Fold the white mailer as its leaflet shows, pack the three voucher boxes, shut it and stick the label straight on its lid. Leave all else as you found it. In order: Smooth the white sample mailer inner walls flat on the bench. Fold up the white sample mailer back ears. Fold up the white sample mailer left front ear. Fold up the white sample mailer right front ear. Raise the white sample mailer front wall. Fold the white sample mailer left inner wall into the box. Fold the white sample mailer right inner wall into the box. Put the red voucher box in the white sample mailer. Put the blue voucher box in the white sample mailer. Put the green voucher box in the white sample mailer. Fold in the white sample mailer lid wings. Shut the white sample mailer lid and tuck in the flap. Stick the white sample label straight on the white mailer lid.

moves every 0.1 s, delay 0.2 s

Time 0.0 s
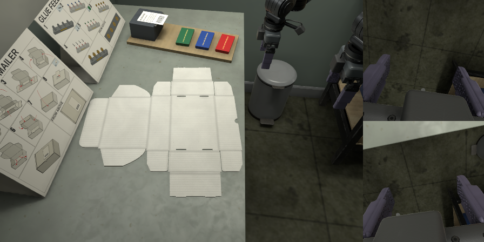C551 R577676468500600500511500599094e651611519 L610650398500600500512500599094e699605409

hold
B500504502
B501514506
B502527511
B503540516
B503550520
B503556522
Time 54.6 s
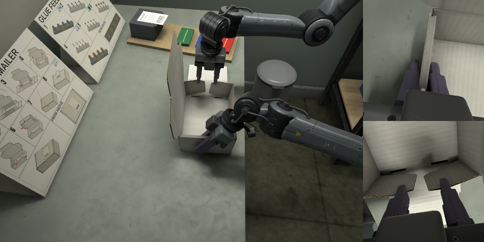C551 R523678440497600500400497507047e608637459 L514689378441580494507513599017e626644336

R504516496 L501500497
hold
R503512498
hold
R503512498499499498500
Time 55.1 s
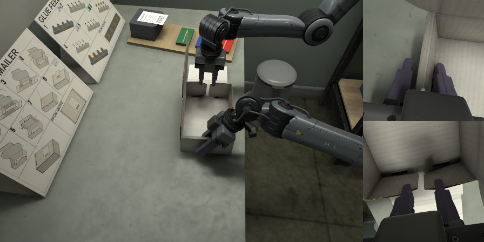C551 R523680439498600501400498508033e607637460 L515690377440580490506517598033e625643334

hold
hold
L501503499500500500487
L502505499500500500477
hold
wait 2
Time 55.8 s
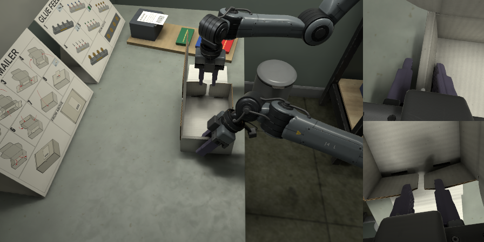C551 R523680439498600501400498508033e607636459 L515690377440580490506516598032e625643334

L503506498
L504511498
L506517498
L507523498495499501500
L508528497494499501504
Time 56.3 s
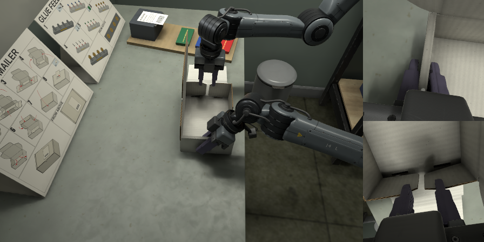C551 R523679439499600501400499507034e607636459 L515690377441580494507512599017e627644335

R504512500 L509528497
L509527497494499500510
L509527497494499500507
L509525498494499500500
hold
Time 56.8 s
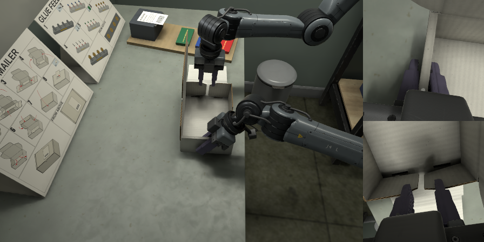C551 R523680438499600501400499507033e607636459 L515691377440580495507512599021e627644335

hold
hold
hold
hold
R501494503500502512500 L505516500
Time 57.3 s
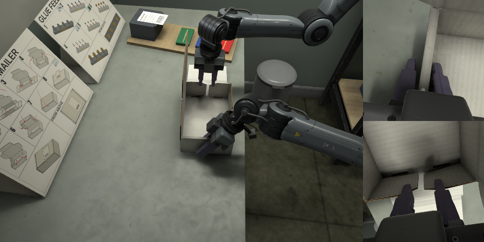C551 R523680438498600501400498507032e607637459 L516692377443582491507515599024e626644336

R498478506499507524500 L503510501
R500478516494521521500 L501505501
R500488526488536514494 L499501501499499505490
R500496531484542510500 L499500501
R500498532483543509496
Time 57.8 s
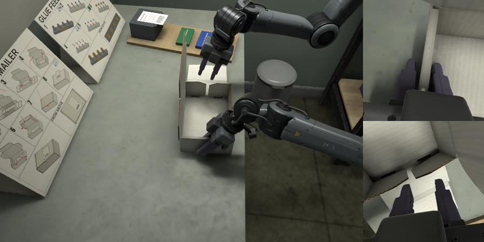C551 R522672443471596499409473531034e616644466 L516692377443582491507516598025e625644336

R500499532483543508500
R501500534484543507500
R501504537485542506500 L501504500
R501509538486539503500
R501519538490528497500 L501504500498500501495
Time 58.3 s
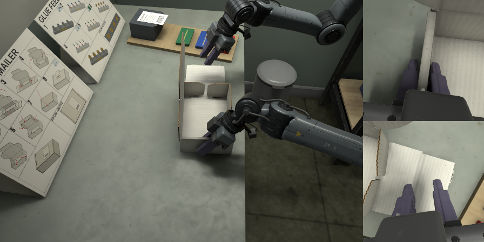C551 R522671462456590500469485594030e629649478 L515691377441580491506515599019e625644335

R502528536494516491500
R502532533497508487500
R502532529499502487500
R502520518500500491497
hold
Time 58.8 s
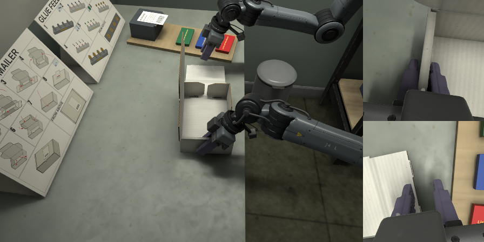C551 R522684482469595503506499600030e628649480 L515691377441580492506514599018e626644335

hold
hold
hold
hold
R498509499500499500500
R495517499
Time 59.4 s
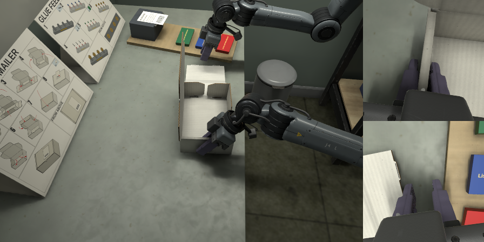C551 R522687485474597503506498600027e625648480 L515691377441580492506514599018e626644335

R494519499500498500500
R495518498
R497511493
R499502489
R500493487499500500500
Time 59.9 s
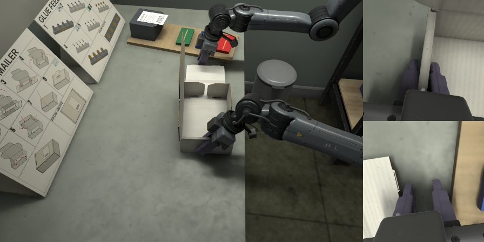C551 R519695484474597503504498600027e624647481 L515691377441580492506514599018e626644335

R500483488498499501500
R500478486498499500500
R501478485499499500509
R500477483
R500476482500500500517
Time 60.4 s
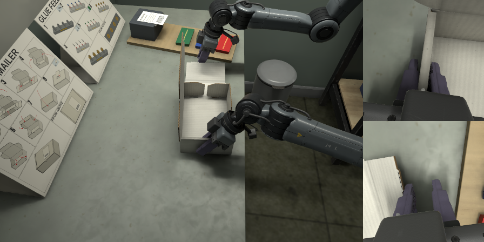C551 R519687478474597501504500600027e623647479 L515691377441580492506514599018e626644335

R500476480
R500477478500500499517
R500478474
R499479472499500500512
R499484469499500501500
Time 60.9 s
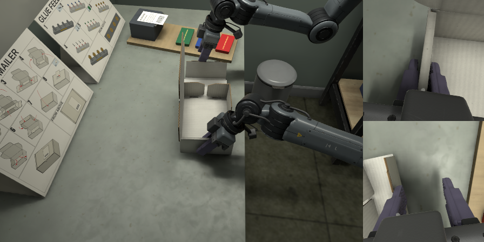C551 R519674468474597502504499600055e620646476 L515691377441580492506514599018e626644335

R499488465500500501507
R499496463500500502500
R499504464500500504500
R499514467498500505500
R500521472495500506476
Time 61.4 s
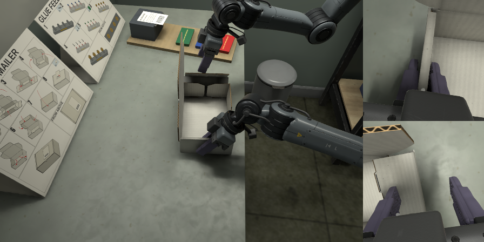C551 R518668449471596501504500600073e616644472 L515691377441580492506514599018e626644335

R500525480488500507500
R501525490483500507500
R502516497488500504500
hold
hold
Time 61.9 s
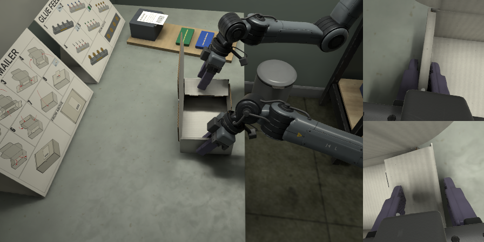C551 R518678437460590483503520598052e625647466 L515691377441580492506514599018e626644335

R501505503
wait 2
R501501494498500501500
R501498487496500502500
R500498489497500501500
R500501497
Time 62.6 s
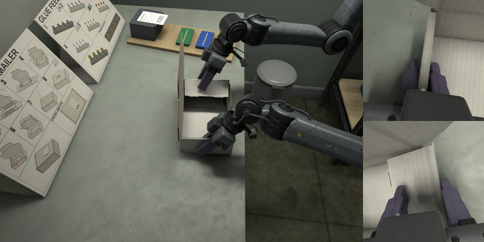C551 R518678435459589479503524597050e628648462 L515691377441580493506513599018e626644335

R500506500503500500500
R500512500505500501500
R500516499506500502500
R501516499506501501500
R502516500507501501500
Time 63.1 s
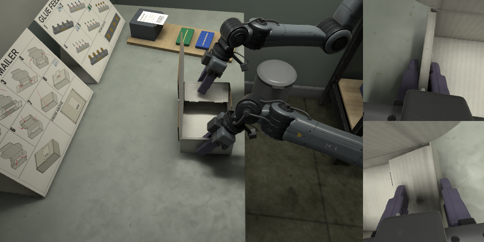C551 R517680433457589482503521598050e627648464 L515691377441580493506513599018e626644335

R502517501507500502500
R501517503508500503500
R501516505509500503500
R501515506510500503500
R501514507510500503470
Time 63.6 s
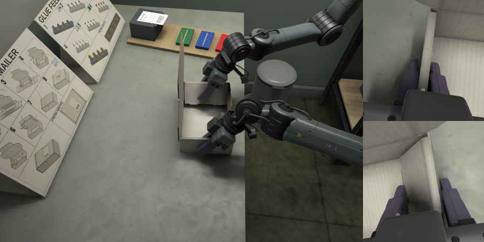C551 R518688433453588495503507600050e625648475 L515691377441580492506513599018e626644335

R501506512512500507500e485490532
R501500517514499510460
R502500515510499507500
hold
hold
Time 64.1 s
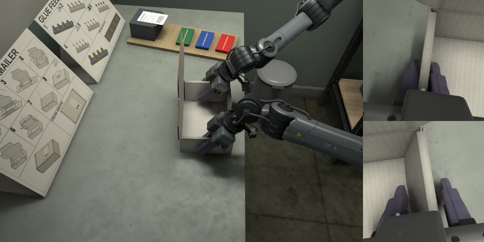C551 R518691438442581513503486599049e617643490 L515691378441580493506513599018e626644335

R502506506
R503512502
R505518500
R507523500
R508528500
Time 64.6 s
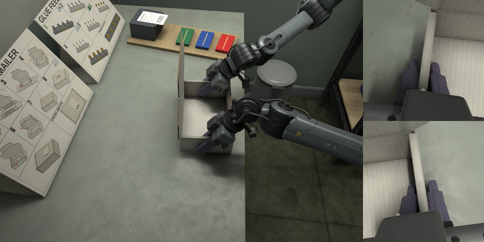C551 R518690440442581511503489599017e619644492 L515691378441580493506513599018e626644335

R508528499
R508527499506500500510
R508526499506500500507
hold
hold
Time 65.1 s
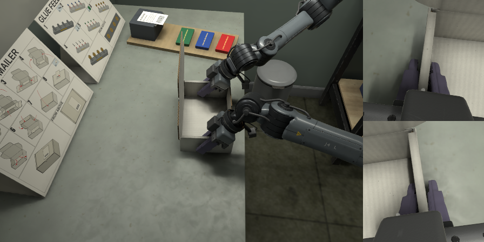C551 R517691440441580510503490599016e619644492 L515691378441580493506513599018e626644335

hold
hold
R507523498504500503500
hold
hold
